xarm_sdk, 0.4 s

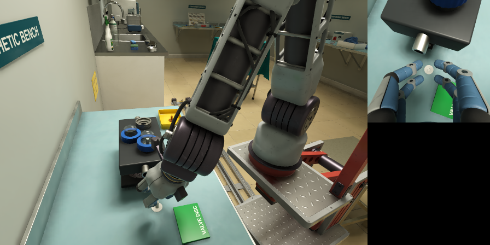R 729 9 71, 7 -46 -88, -99 -14 0, 22, tips 18 -19 146, 18 19 147, -18 19 147, -18 -19 147. Base. Camera 851 347 490, -41 -76 -51, -89 45 6
arm.set_servo_cartesian([728.7, 9.0, 71.5, -179.9, -28.0, -81.8])
arm.set_gripper_position(150)
arm.move_thumb(18.3, -19.3, 146.5)
arm.move_index(18.4, 18.9, 146.8)
arm.move_middle(-18.4, 19.3, 146.9)
arm.move_ring(-18.4, -19.2, 146.8)
base.move(0.0, 0.0, 0.0)

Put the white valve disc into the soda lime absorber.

arm.set_servo_cartesian([730.6, -6.8, 43.5, -179.9, -27.9, -81.9])
arm.set_gripper_position(115)
arm.move_thumb(18.3, -17.1, 146.3)
arm.move_index(18.4, 16.9, 146.3)
arm.move_middle(-18.4, 16.9, 146.4)
arm.move_ring(-18.4, -16.9, 146.3)
